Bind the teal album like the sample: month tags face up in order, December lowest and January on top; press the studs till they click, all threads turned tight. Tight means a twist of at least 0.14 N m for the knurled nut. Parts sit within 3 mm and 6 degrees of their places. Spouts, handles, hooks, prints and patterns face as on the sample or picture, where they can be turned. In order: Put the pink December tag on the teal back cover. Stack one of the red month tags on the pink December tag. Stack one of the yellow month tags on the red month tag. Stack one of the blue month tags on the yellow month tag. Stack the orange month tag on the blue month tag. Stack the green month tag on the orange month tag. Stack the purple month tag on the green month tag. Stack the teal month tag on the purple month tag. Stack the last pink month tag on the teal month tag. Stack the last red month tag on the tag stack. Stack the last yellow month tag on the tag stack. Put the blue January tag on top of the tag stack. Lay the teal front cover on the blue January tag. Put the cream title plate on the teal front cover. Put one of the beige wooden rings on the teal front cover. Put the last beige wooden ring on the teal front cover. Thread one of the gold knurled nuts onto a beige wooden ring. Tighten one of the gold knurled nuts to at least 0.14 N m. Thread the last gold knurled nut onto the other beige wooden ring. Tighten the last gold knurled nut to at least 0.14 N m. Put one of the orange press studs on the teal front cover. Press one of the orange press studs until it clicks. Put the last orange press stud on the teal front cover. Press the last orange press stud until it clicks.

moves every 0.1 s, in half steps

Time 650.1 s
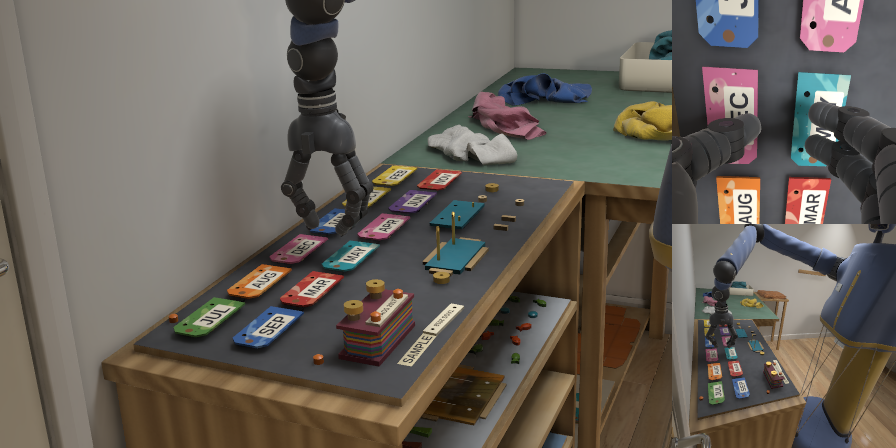C520 R487630615502600499590497456039t500469677i515530678m485530678e571491660

R422522513
R444516510
R465508506
R486502502
hold
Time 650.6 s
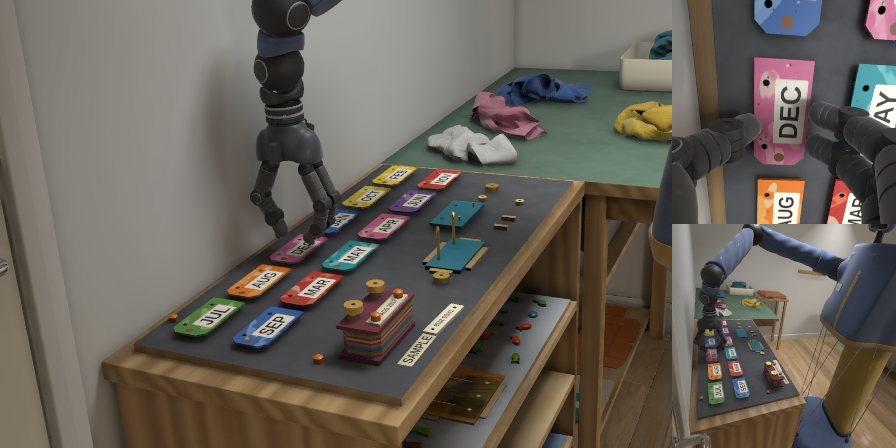C520 R476633618502600499590498456039t500469677i515530678m485530678e563495654

R500498497
hold
R500498497
R501506496
R501514498
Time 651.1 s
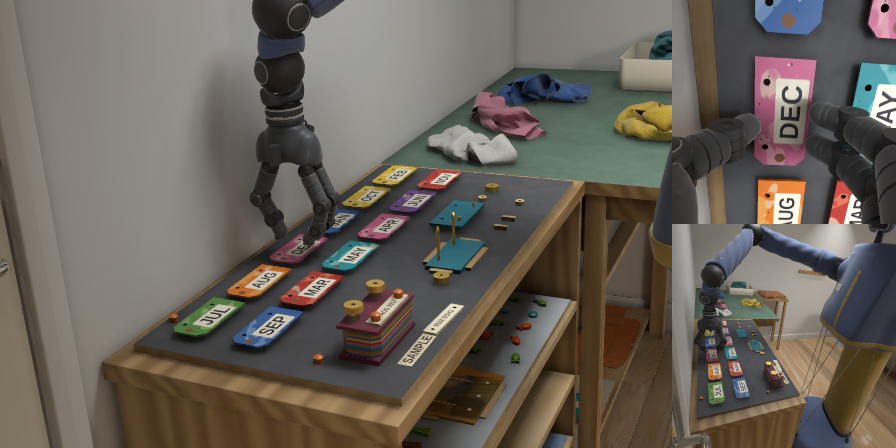C520 R476634617502600499590498456039t500469677i515530678m485530678e563496654

R501518498
R500518497
R501510496
hold
hold
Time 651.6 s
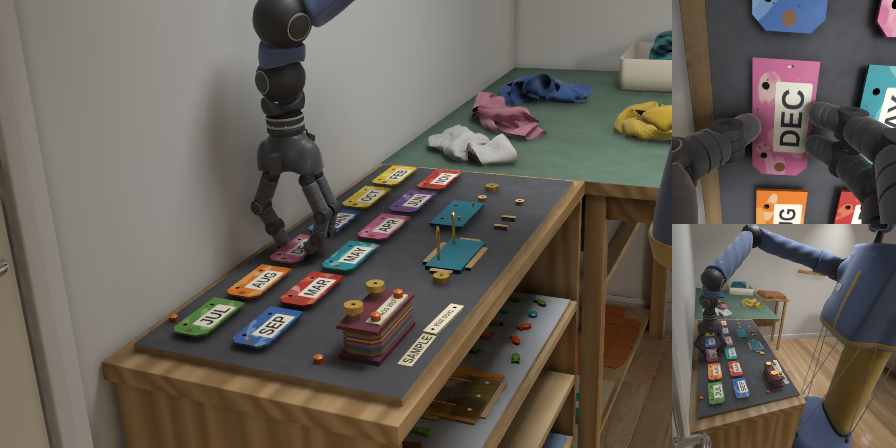C520 R476638618502600499590498456039t500469677i515530678m485530678e563498654

Rt500503500i500498500m500498500
Rt500505500i500495500m500495500
Rt500505500
Rt500505500i500501500m500501500
Rt500505500i500502500m500502500
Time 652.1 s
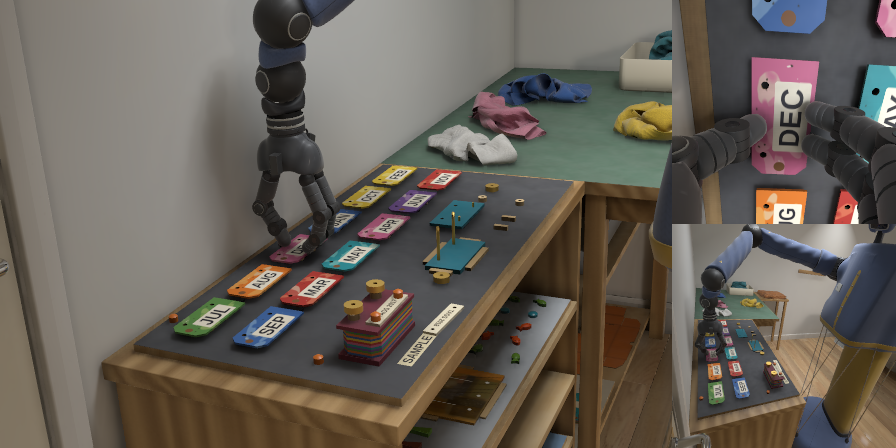C520 R476637618501600499590498456031t500474677i515527678m485527678e563498654

Rt500502500i500498500m500498500
Rt500504498i500494499m500494499
Rt500508497i500490498m500490498
Rt500510496i500490497m500490497
R500488497
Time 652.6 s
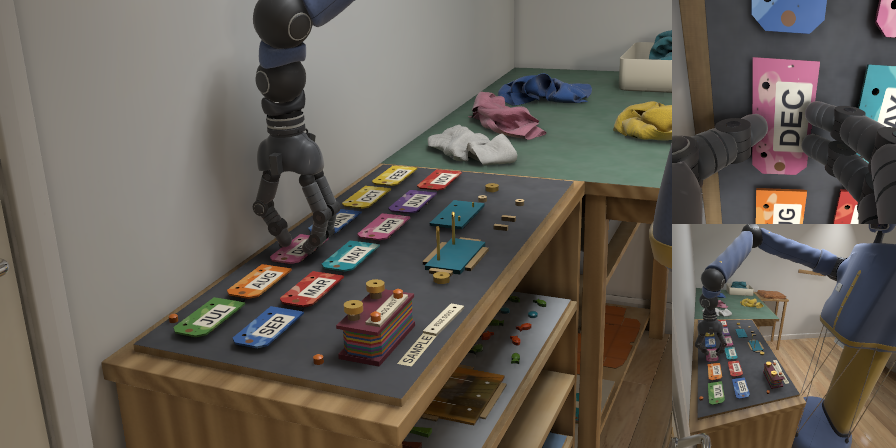C520 R476637618502600499590498456030t500474677i515527678m485527678e563498654

R501476498
R516464495
R537458491
R567462486e541470529
R589466480e554472539
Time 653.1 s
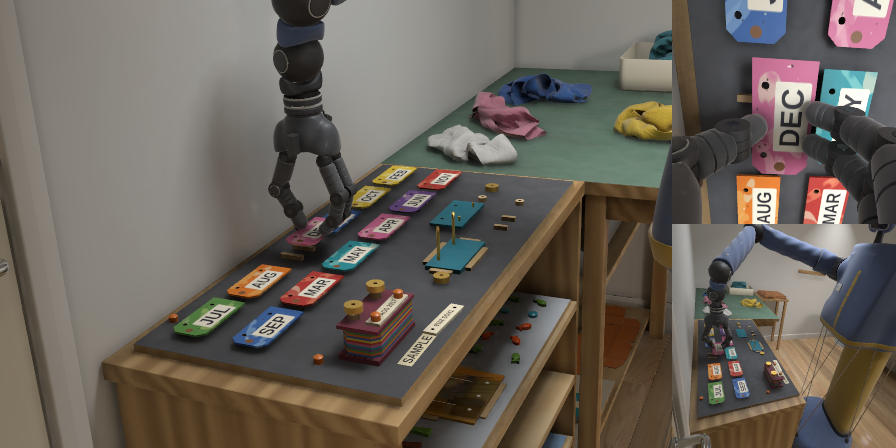C520 R486629616501600500590499456030t500474677i515527678m485527678e569492658

R605472475e558474540
R608472475
R608474475
R608476475
R611482474e558484532
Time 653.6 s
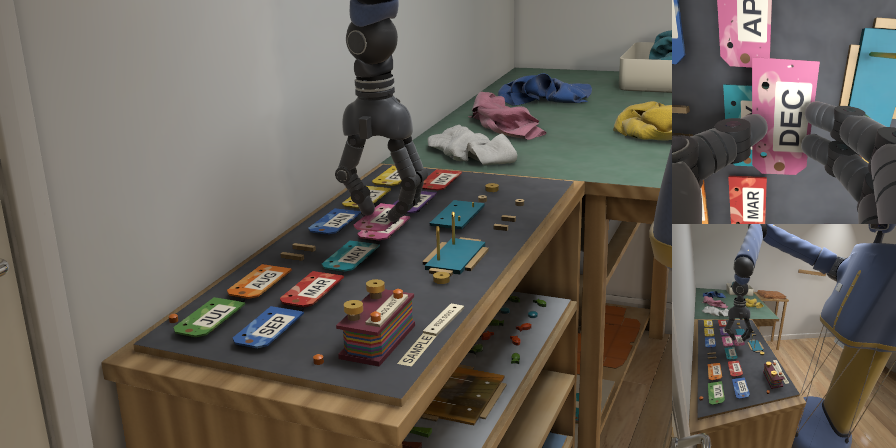C520 R514623610500600500590499456030t500474677i515527678m485527678e585485669

R612488475e558488532
R607492476e554498531
R597496479e548500527
R573498483
R547498488
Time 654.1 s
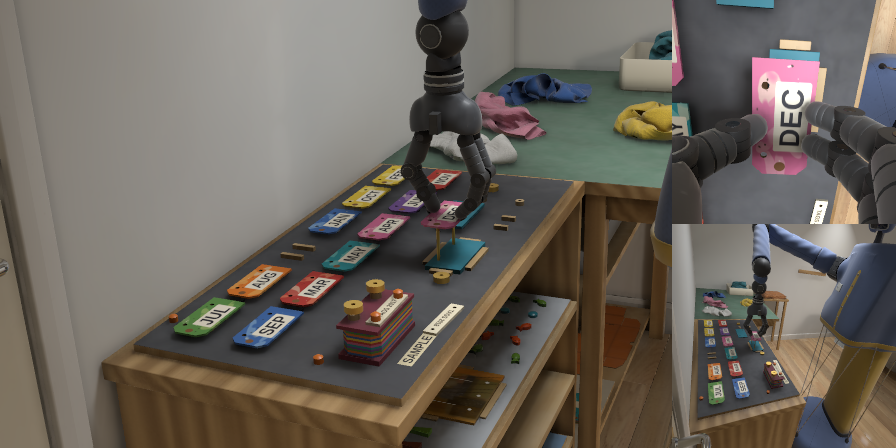C520 R538622605501600499590499455030t500474677i515527678m485527678e598483675

R522498491
hold
hold
hold
hold
R500500497
